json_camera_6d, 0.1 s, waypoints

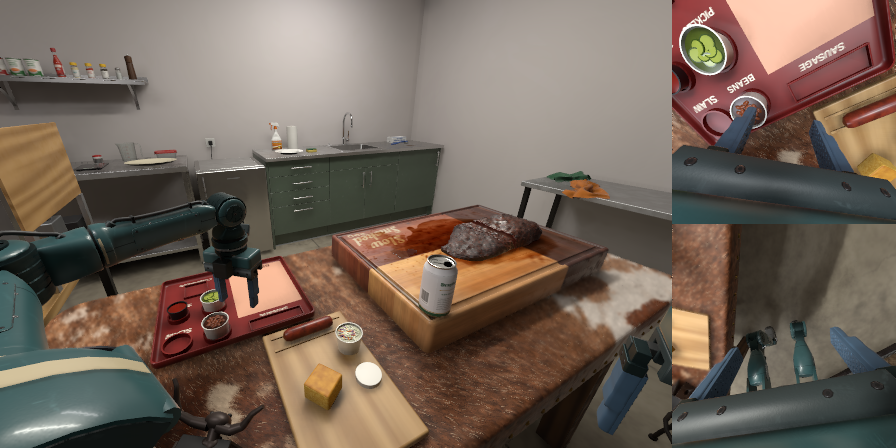R 303 193 222, 0 92 39, 80 24 -56, 110. L -220 166 617, -1 93 37, 97 10 -23, 68. Base. Camera 494, 0 -92 -39
{"right": {"position": [0.303, 0.193, 0.222], "rotation": [0.606, -0.311, 0.732, 0.795, 0.237, -0.558], "gripper": 0.110}, "left": {"position": [-0.220, 0.166, 0.617], "rotation": [0.253, -0.351, 0.902, 0.967, 0.103, -0.231], "gripper": 0.068}, "base": [0.000, 0.000, 0.000]}

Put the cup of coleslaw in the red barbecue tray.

{"right": {"position": [0.303, 0.193, 0.222], "rotation": [0.606, -0.311, 0.732, 0.795, 0.237, -0.558], "gripper": 0.110}, "left": {"position": [-0.123, 0.175, 0.596], "rotation": [0.130, -0.367, 0.921, 0.992, 0.051, -0.119], "gripper": 0.073}, "base": [0.000, 0.000, -0.001]}
